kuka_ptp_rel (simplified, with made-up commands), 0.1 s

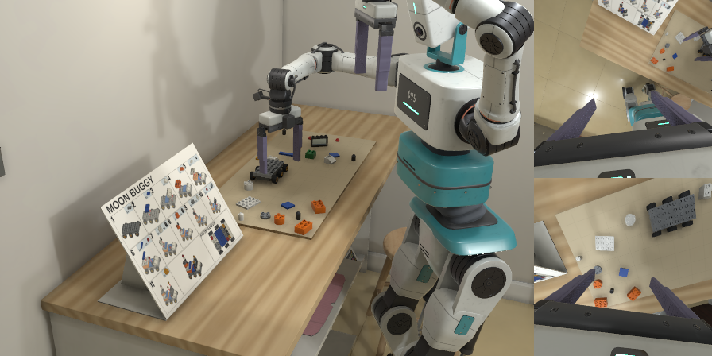R joints 89 54 -88 108 -89 91 -68, 439 -249 149, -1 1 -100, -85 -52 0, 128. L joints 162 29 -118 84 149 -111 50, 330 174 529, 0 0 -100, 0 -100 0, 128. Torso joints 379. Base. Camera 818 1492 923, -17 -89 -42, -98 19 0

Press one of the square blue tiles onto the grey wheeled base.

R: PTP_REL {A1 -1.35, A2 0.47, A3 0.58, A4 0.27, A5 -1.01, A6 -0.33, A7 0.41}
L: PTP_REL {A1 -0.06, A2 0.20, A3 -0.07, A4 0.52, A5 -0.08, A6 0.37, A7 0.11}
SET_torso({t1 2.3})
